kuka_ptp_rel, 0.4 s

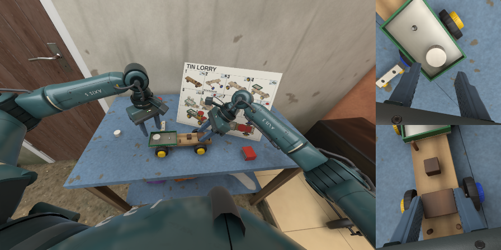R joints 57 16 -55 83 -95 85 -53, 467 39 68, -19 58 -79, 96 30 -1, 42. L joints 80 56 -76 115 -93 97 -66, 412 230 112, 0 -1 -100, -83 56 -1, 46. Torso joints 294. Base. Head 13 44. Camera 109 18 466, 70 16 -69, 22 -98 0

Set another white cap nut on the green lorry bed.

R: GRIP(36.6)
L: PTP_REL {A1 -2.09, A2 10.44, A3 1.86, A4 -5.36, A5 -0.53, A6 -1.39, A7 17.35}
